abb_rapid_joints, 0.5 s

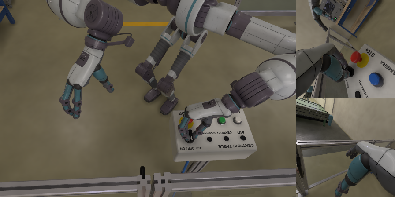R joints 141 10 -83 93 -116 85 -92, 768 231 1071, 9 18 -98, 100 -1 9, 119, tips 21 -14 152, 30 129 154, 6 130 155. L joints -45 77 93 120 105 -53 -44, 587 520 955, 36 14 -92, -61 78 -12, 6, tips 22 -44 153, 29 -71 155, 6 -70 154. Torso joints 270. Camera 928 589 1613, -44 -36 -83, -67 74 3
T_ROB_R: MoveAbsJ [141.3,10.1,-83.2,93.4,-116.4,85.1,-92.1], vmax, fine, tool0;
T_ROB_R: g_MoveTo 119.0;
T_ROB_R: Set_thumb [21.3,-13.7,151.9];
T_ROB_R: Set_index [30.3,129.3,153.7];
T_ROB_R: Set_middle [5.8,130.3,154.5];
T_ROB_L: MoveAbsJ [-44.6,76.7,92.8,120.0,105.0,-53.4,-43.7], vmax, fine, tool0;
T_ROB_L: g_MoveTo 5.8;
T_ROB_L: Set_thumb [21.7,-44.1,152.9];
T_ROB_L: Set_index [28.7,-70.8,154.6];
T_ROB_L: Set_middle [6.1,-70.0,154.2];
Set_torso [269.8];

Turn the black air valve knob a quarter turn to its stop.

T_ROB_R: Set_thumb [21.2,-13.5,151.9];
T_ROB_R: Set_index [30.3,129.5,153.9];
T_ROB_L: MoveAbsJ [-40.6,80.1,88.6,110.5,125.0,-64.2,-74.0], vmax, fine, tool0;
T_ROB_L: g_MoveTo 0.0;
T_ROB_L: Set_thumb [24.4,-71.4,142.3];
T_ROB_L: Set_index [28.8,-51.6,146.8];
T_ROB_L: Set_middle [6.6,-60.8,150.0];
